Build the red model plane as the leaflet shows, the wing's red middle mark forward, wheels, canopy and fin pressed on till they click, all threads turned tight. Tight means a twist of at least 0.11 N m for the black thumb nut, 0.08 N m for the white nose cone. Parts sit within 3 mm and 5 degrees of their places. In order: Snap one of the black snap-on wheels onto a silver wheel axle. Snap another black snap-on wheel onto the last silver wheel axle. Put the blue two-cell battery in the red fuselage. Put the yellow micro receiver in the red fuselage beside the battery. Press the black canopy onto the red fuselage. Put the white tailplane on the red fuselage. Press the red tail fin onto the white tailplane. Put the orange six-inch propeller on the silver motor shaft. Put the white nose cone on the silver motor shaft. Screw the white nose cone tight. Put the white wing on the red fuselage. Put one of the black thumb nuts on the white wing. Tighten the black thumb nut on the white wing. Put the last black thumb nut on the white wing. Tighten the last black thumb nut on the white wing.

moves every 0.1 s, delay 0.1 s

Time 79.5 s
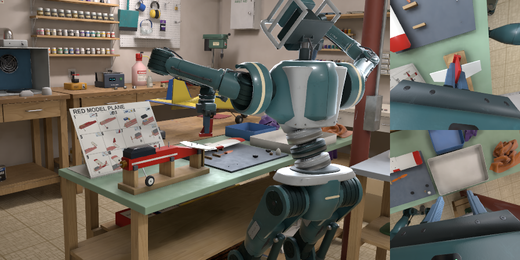C511 R641515772492593535575483564056e691510713 L514587676500600500533500405003e472511618

L478501487499468500500
L484507491499475500500
L490511495500483501500
L495508498500492501500
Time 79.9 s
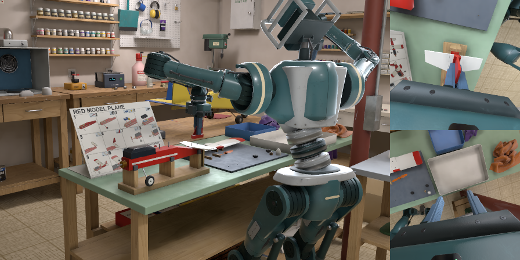C511 R641515772492593535575483564056e691510713 L506589671500600500569500427003e469515608

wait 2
L500500500500500500500
hold
L497503496
L494505493
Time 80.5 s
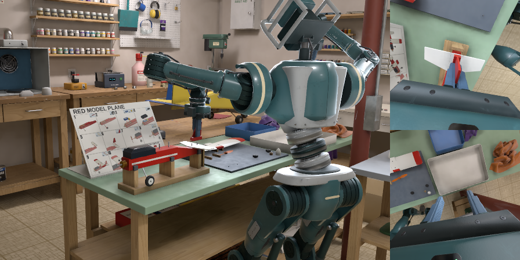C511 R641515772492593535575483564056e691510713 L505590670499600500572500430003e469516607

L495505496
L498504500e499507500
L501504502499500501500
L501504502
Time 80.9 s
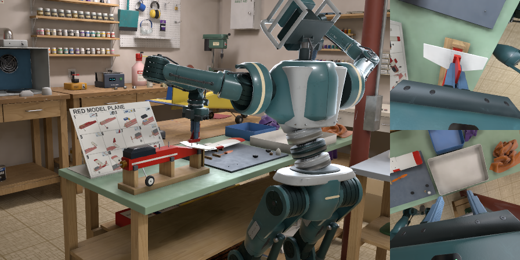C511 R641515772492593535575483564056e691510713 L503592669499600500572500430003e469518605

L500503501
L500503500
L500503500
L500501500
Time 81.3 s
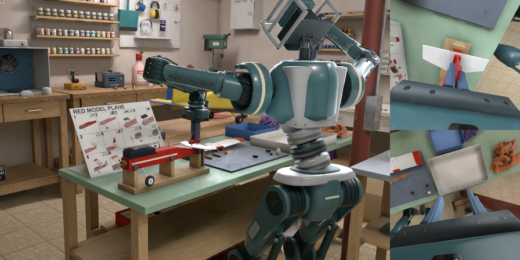C511 R641515772492593535575483564056e691510713 L504594669499600499572500430003e468519607

hold
hold
L500502500
L500505500
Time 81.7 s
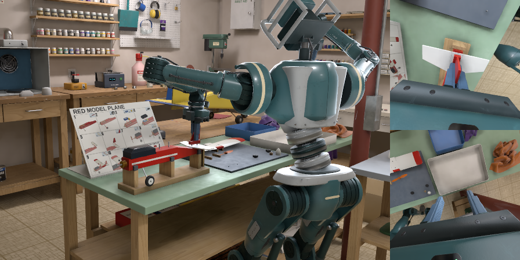C511 R641515772492593535575483564056e691510713 L504594669499600499572500430003e468519607

L500508500
L500510500
L500512500
L500515500
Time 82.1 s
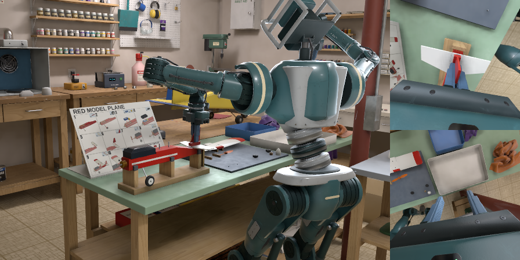C511 R641515771492593535575483564056e691510713 L504596669498600499572501430003e468519607

L499515500
hold
L499510500e498509498
L500504500
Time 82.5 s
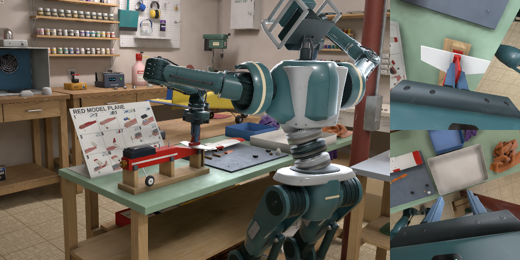C511 R642515771492593535575483564056e691510713 L504596669498600499572501430003e468519607

L500499500
L500494500
L500493500
hold
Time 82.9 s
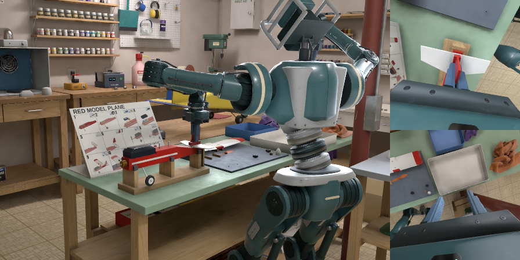C511 R641515772492593535575483564056e691510713 L504595669499600500572500430003e468521606

hold
hold
L500502500
L500505500499500501518
hold
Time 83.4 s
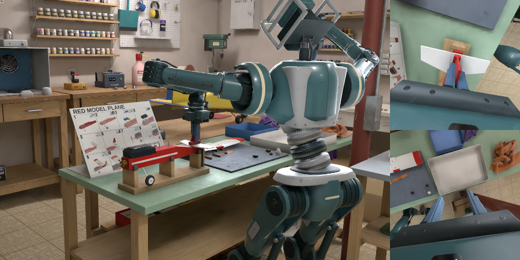C511 R641515772492593535575483564056e691510713 L504595669500600500572500430003e468521605

L499501500
hold
hold
hold
hold
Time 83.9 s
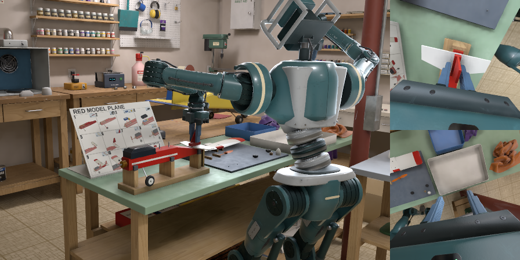C511 R641515772492593535575483564056e691510713 L504595669499600499572500430021e468521606

hold
L501500500
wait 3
L500488500
L501475500
L501465500
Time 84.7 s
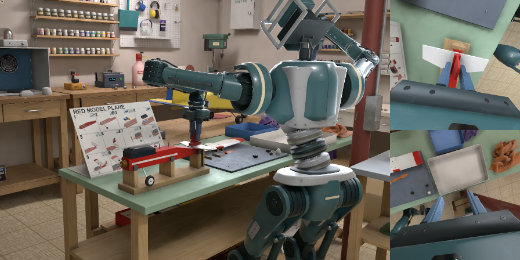C511 R641515772492593535575483564056e691510713 L504592669499600499572500430021e468521606

L501461501500501500500
L504465508500510500500
L509474517500520500500
L513489526499527500500e505487530
